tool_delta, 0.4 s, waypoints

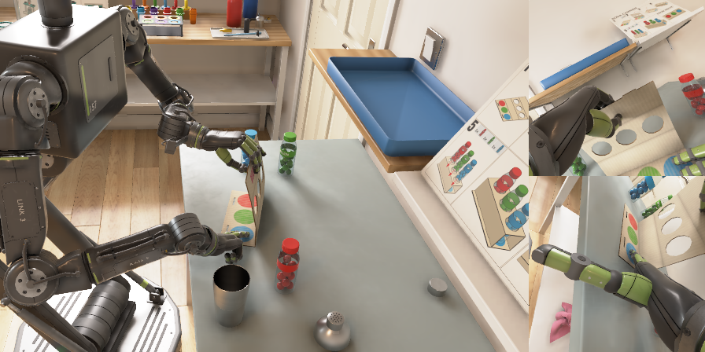R -18 872 836, 28 95 -11, 39 -1 92, 96, tips 123 4 33, 28 152 84, 5 161 91, -10 38 59, -28 36 54. L 24 689 1002, 64 73 -23, -74 67 6, 0, tips 17 -50 119, 21 -62 124, 5 -60 127, -12 -62 122, -27 -86 110. Base. Camera 1610, 5 57 82, 100 -9 0

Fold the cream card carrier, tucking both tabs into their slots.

R508493513510501496500t500500500i507490513m506489513r500500500l500500500 L502537490530499505500t500489495i499508497m500514494r500501499 B500500500
